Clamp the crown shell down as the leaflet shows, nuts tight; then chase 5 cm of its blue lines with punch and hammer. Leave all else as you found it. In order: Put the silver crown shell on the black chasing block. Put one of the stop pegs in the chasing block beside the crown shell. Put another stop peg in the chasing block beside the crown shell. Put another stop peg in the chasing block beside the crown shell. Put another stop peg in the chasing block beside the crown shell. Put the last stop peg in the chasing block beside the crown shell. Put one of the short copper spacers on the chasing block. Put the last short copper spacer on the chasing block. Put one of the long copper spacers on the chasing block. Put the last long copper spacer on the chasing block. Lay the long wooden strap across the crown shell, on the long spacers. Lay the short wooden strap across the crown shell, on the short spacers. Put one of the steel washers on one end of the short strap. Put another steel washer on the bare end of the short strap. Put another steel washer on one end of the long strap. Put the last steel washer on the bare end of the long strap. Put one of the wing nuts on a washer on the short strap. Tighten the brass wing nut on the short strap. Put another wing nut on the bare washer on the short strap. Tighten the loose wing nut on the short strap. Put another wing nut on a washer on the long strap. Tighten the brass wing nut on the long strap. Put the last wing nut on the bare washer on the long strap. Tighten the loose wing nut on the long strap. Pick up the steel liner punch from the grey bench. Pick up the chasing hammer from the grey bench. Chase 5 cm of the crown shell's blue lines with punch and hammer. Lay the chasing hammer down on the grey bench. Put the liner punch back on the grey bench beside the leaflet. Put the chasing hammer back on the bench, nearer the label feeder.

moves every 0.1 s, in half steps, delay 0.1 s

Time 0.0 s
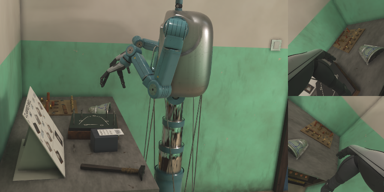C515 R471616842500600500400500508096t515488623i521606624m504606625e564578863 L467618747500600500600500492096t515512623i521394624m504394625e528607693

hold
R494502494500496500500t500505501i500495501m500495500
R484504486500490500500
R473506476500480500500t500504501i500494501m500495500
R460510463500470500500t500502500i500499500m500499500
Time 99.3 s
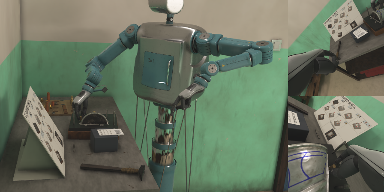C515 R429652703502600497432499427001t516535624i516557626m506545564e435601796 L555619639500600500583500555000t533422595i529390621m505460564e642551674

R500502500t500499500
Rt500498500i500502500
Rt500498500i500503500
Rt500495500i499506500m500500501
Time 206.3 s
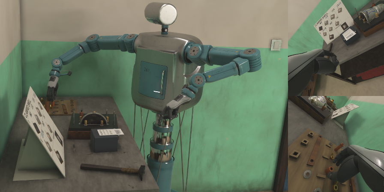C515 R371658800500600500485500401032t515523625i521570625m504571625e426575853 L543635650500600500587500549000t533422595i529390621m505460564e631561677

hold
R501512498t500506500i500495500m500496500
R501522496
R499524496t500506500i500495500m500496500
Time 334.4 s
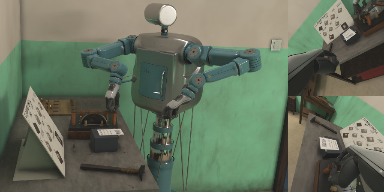C515 R472639693510599506455510411008t518530607i519561608m507544564e431586769 L543635650500600500587500549000t533422595i529390621m505460564e631562677

R500508500
R500506500
hold
hold
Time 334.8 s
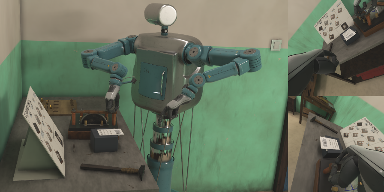C515 R472640693510599505455509411008t518530607i519561607m507544564e431586769 L543635650500600500587500549000t533422595i529390621m505460564e631562677

R500500500
hold
hold
hold
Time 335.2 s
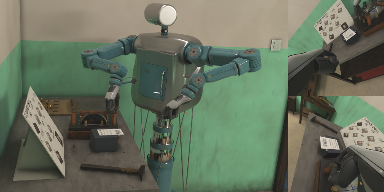C515 R472640693510599505455510411008t518530607i519561607m507544564e431586769 L543635650500600500587500549000t533422595i529390621m505460564e631562677

hold
hold
Rt500501499i500498499
Rt500501500i500499500
Rt500499500i500501500
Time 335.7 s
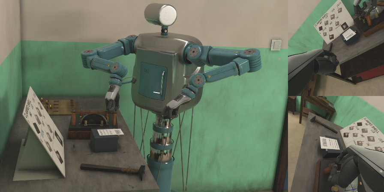C515 R472640693510599506455510411008t518530607i519562607m507544564e431586769 L543635650500600500587500549000t533422595i529390621m505460564e631562677

Rt500498500i500502500
Rt500497500i500503500
Rt500497500i500503500
Rt499494500i499508500m500499503
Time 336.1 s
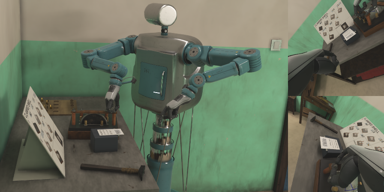C515 R472640693510599506455510411012t518528607i518564607m507544564e431586769 L543635650500600500587500549000t533422595i529390621m505460564e631562677

Rt499496500i498508501m500499506
Rm500500506
Ri499501500m500500506
hold
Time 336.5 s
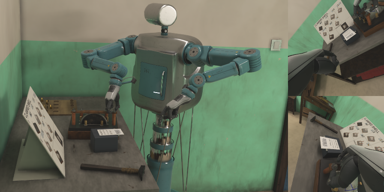C515 R472640693510599506455510411020t517523607i517572608m507544570e431586769 L543635650500600500587500549000t533422595i529390621m505460564e631562677

Rm500500503
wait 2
Ri500500501
Rt501497506i499505508
Rt501487515i498517516
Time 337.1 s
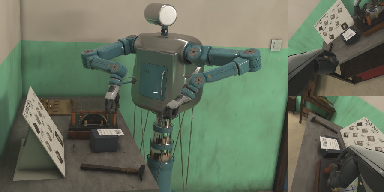C515 R472640693510599506455510411020t517523607i517571608m507544574e431586769 L543635650500600500587500549000t533422595i529390621m505460564e631562677

Rt500474516i499528514
Rt500471509i500526506
Rt499479502
Rt498490499i501506499
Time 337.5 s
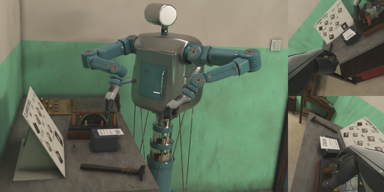C515 R472640693510599506455510411064t517494624i515603624m507544574e431586769 L543635650500600500587500549000t533422595i529390621m505460564e631562677

Rt498496499i500502500
hold
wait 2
R500482500t500503501i500491502
R497460501t500509501i500488502
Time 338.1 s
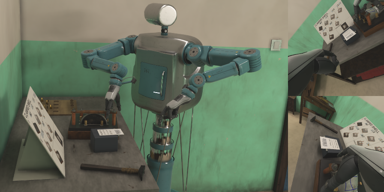C515 R472640693510599506455510411072t515488623i515606624m507544574e431586769 L543635650500600500587500549000t533422595i529390621m505460564e631562677

R485444514499498502500t500511501i500486501
R469442529t500511500i500488500
R447468547499498502500t500511500i500489500
R431500563499496502500t500512500i500488500
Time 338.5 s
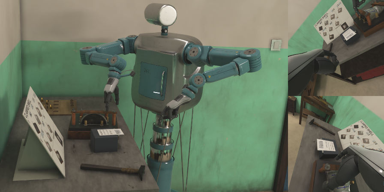C515 R469630696509599505455509411052t516499624i515589625m507544574e427581772 L543635650500600500587500549000t533422595i529390621m505460564e631562677

R424520571499496502500t500513500i500488500e456498597
R424522571499496502500t500512500i500488500
R425522569499496502500t500510500i500495500
R425522569499494502500t500509500i500494500
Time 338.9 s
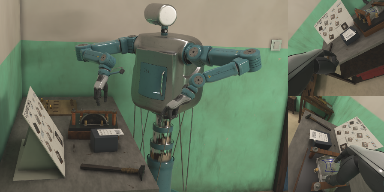C515 R454632710508600504457507410030t516514624i515574626m507544574e418581791 L543635650500600500587500549000t533422595i529390621m505460564e631562677

R425522569t500498500i500498500
R425522569499496502500t500502500i500492499m500500499
R424522571499496502500i500498500m499500500e501484596
R424520571499496502500t500505500
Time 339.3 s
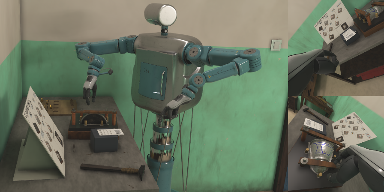C515 R439636723506600504460506408023t515519625i515570626m507544574e415581813 L543635650500600500587500549000t533422595i529390621m505460564e631562677

R423520568499496502500t500501500i500501500m500500501
R422522570499496502500t500505499i500496499m500500499
R422522570499496502500t500503500i500501500m500500501
R425522569499496502500
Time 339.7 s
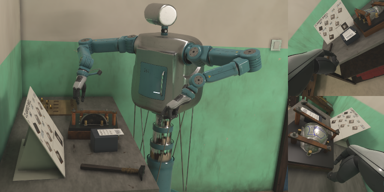C515 R421641740505600503463504407017t516523624i516567625m506543574e417578832 L543635650500600500587500549000t533422595i529390621m505460564e631562677

R425522569499494502500m500500501
R424522571499494502500
R424522571499496504500
R423520568499496504500
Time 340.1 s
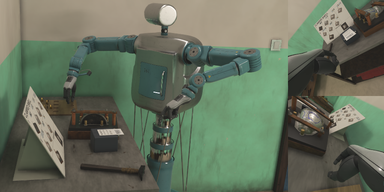C515 R405646754503600502467503406016t516525625i516568625m506543575e422576845 L543635650500600500587500549000t533422595i529390621m505460564e631562677

R425520569499496502500
R424522571499496502500
R422522570499496504500
R425522569499494504500
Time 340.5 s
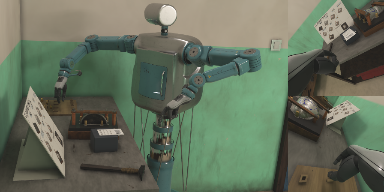C515 R388650769502600501469502405016t516525625i516568625m506543575e425575851 L543635650500600500587500549000t533422595i529390621m505460564e631562677

R428524566
R437528559499496502500
R459532539
R479534518499498502500
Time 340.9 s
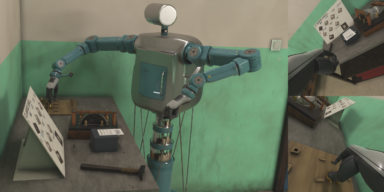C515 R373655783500600500472500404016t516525625i516568625m506543575e425577850 L543635650500600500587500549000t533422595i529390621m505460564e631562677

R492524506
hold
hold
hold
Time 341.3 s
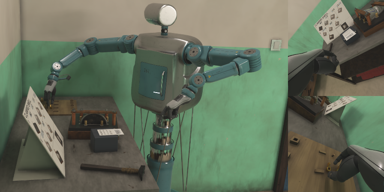C515 R370660785500600500473500404016t516525625i516568625m506543575e424579848 L543635650500600500587500549000t533422595i529390621m505460564e631562677

R503512499t499506500i499495500e498496495
R505522498500498500500
R503524497t500506500i500494500
R504522499501498498500t500505500i501494500
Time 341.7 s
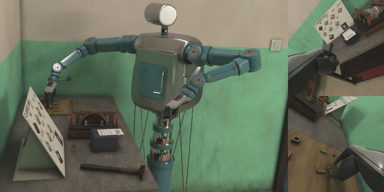C515 R371662785499600500474500404010t515529625i515565626m506543574e423579847 L543635650500600500587500549000t533422595i529390621m505460564e631562677

R503514499t500505500i501494500
Rt500505500i501494500
R500504500t500503499i500496499
Rt501507497i501493497m500500498
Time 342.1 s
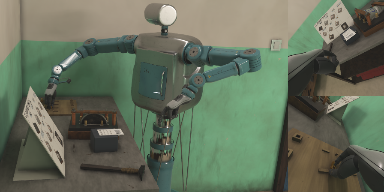C515 R371665785500600500474500403004t515533625i516560626m506543574e423580846 L543635650500600500587500549000t533422595i529390621m505460564e631562677

Rt501511496i502490496m500500497
Rm500500497
Ri502490497m500500497
R502502501i501490497m500500497
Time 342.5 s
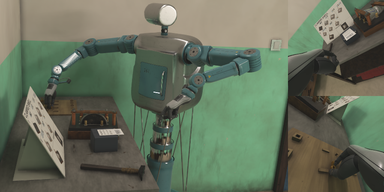C515 R371666785500600500474500403003t515534624i516559625m506544572e423581846 L543635650500600500587500549000t533422595i529390621m505460564e631562677

Rm500500497
hold
Rm500500497
R500490500
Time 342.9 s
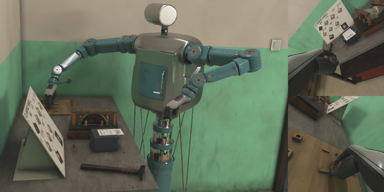C515 R371666785500600500474500403003t515534624i516559625m506544569e423581846 L543635650500600500587500549000t533422595i529390621m505460564e631562677

R502470501m500500497
R511450487
R530438464m500500497
R546442442
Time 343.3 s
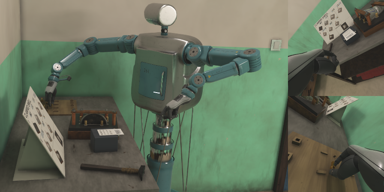C515 R372660784500600500474500403003t515534624i516559625m506544565e424578848 L543635650500600500587500549000t533422595i529390621m505460564e631562677

R560456426500502500500
R567468417t502511497m500501499
R568470416
R568470416
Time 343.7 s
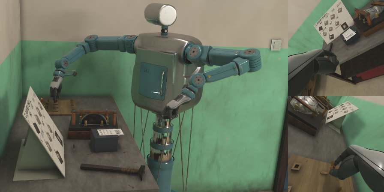C515 R384650770500600500474500404003t515534624i516559625m506544563e424575849 L543635650500600500587500549000t533422595i529390621m505460564e631562677

R568472416
R568472416501502498500e480498459
R569472416e479496452
R568470416498502499500
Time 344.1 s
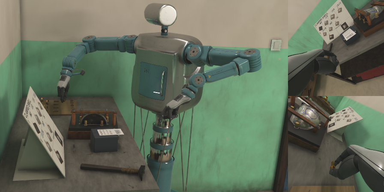C515 R397645754500600500474500404003t515534624i516559626m506545563e420575842 L543635650500600500587500549000t533422595i529390621m505460564e631562677

R568472416498502499500
R568472416500502500500
R569472416500502500500
R567472417
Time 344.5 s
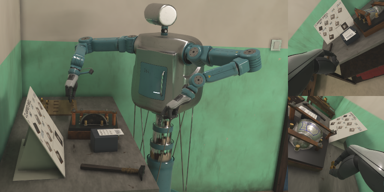C515 R413638734500600500472500404003t515534624i516559626m506545563e416576829 L543635650500600500587500549000t533422595i529390621m505460564e631562677

R566474421500502500500e492498413
R552490436
R533516459
R515524482
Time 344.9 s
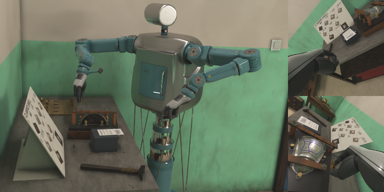C515 R427633718500600500471500404003t515534624i516559626m506545563e415576811 L543635650500600500587500549000t533422595i529390621m505460564e631562677

R504514495
hold
hold
hold
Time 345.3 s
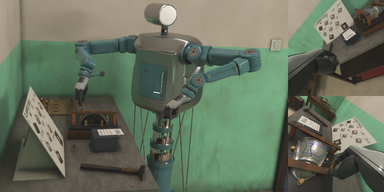C515 R428636715500600500471500404003t515534624i516559626m506545563e415578808 L543635650500600500587500549000t533422595i529390621m505460564e631562677

R500504500
R501510503
R501512503
R499512502502500501500
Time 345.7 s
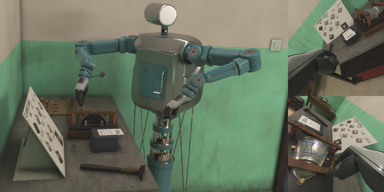C515 R429637715500600500471500404003t515534624i516559626m506545563e415579808 L543635650500600500587500549000t533422595i529390621m505460564e631562677

R500512500
R500508500
R500506500
R500504500
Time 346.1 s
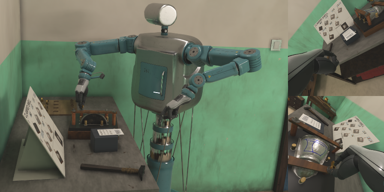C515 R429640716500600501471501404003t515534624i516559626m506545563e415580808 L543635650500600500587500549000t533422595i529390621m505460564e631562677

R500504500
R500504500
R500504500
R500508500
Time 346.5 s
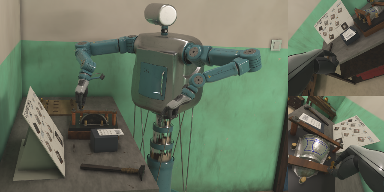C515 R429641716500600501471501404003t515534624i516559626m506545563e415580808 L543635650500600500587500549000t533422595i529390621m505460564e631562677

R500510500
hold
R500500500
hold
hold
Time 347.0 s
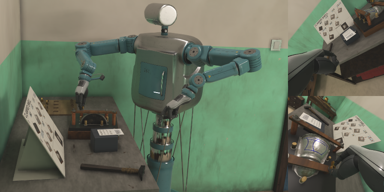C515 R429641716500600501471501404003t515534624i516559625m506545563e415581808 L543635650500600500587500549000t533422595i529390621m505460564e631562677

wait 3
Rt502509497i501492497
Rt501504499i500496499
Rt500499500i500501500
Rt500499500i500501500
Rt500498500i500502500
Rt500498500i500502500
Rt500496500i500505500m500500501
Rt500491500i500509500m500500502
Rt500491500i499510500m500499507
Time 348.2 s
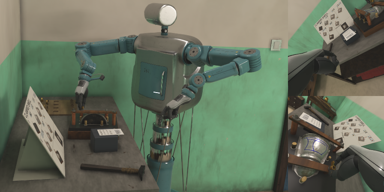C515 R429642716500600501471501404011t515529624i516564625m506545563e415581808 L543635650500600500587500549000t533422595i529390621m505460564e631562677

Rm500500506
Rm500500506
Ri500501500m500500505
Rm500500502
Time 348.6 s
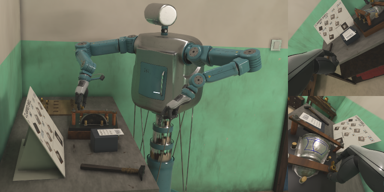C515 R429642716500600501471501404022t515521624i515573626m506544571e415581808 L543635650500600500587500549000t533422595i529390621m505460564e631562677

Rm500500502
hold
R499488502
R500472506m500500501
R505472521
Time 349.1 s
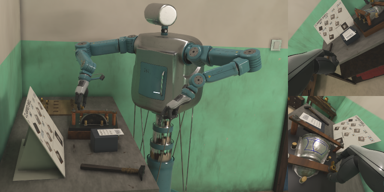C515 R429641716500600501471501404023t515521624i515573626m506544573e415581808 L543635650500600500587500549000t533422595i529390621m505460564e631562677

R512484538498500499500
R514498545
R513508543
R509514529
